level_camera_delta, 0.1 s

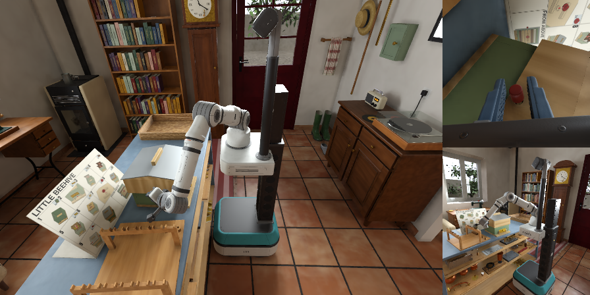R -345 699 663, -69 43 58, -50 -86 4, 26. Base. Camera 1647, -2 55 84, 100 4 0

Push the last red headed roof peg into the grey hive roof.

R500499500500500500474
